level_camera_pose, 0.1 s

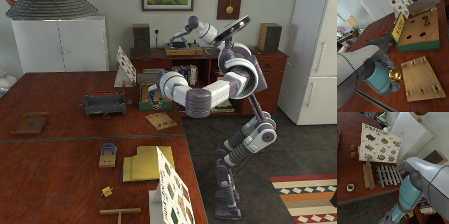R 101 658 2443, 0 100 0, -83 1 55, 119, tips 22 -30 142, 30 146 143, 6 147 144. L -70 829 1687, 1 100 -1, 68 -1 -73, 34, tips 22 -30 153, 33 -84 155, 9 -84 154. Base. Camera 1069, 1 47 88, 100 -1 0
R525665861500600500417501555119t500500500i500500500m500500500 L482707672501600499568499427034t500500500i500500500m500500500 B500500500

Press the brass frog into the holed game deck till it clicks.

R525665861500600499417500555119m500501500 L482707689500600501558500418019t504461486i497522493m499519492
